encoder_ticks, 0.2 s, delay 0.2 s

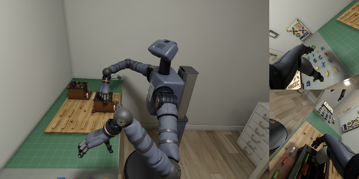R joints 85 55 -87 116 103 -60 -34, 438 -129 136, 4 -5 -100, 1 100 -5, 31, tips 15 23 124, 23 69 126, 6 70 125, -10 41 64, -22 40 58. L joints 6 62 35 121 70 -103 13, 407 455 246, 0 0 -100, -100 0 0, 96, tips 15 12 123, 21 -106 124, 4 -106 125, -13 -107 122, -28 -104 102. Torso joints 653. Base. Camera 306 902 784, -7 -88 -46, -100 4 7
3010,2673,1063,3366,3216,1364,1666,31,15,23,124,23,69,126,6,70,125,-10,41,64,-22,40,58,2118,2749,2452,3429,2841,873,2198,96,15,12,123,21,-106,124,4,-106,125,-13,-107,122,-28,-104,102,653,0,0,2048

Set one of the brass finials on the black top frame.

3023,2673,1074,3367,3229,1350,1671,31,15,23,124,23,70,126,6,70,125,-10,40,65,-21,40,59,2118,2748,2452,3429,2841,872,2198,96,15,12,123,21,-106,124,4,-106,125,-13,-107,122,-28,-104,102,653,0,0,2048
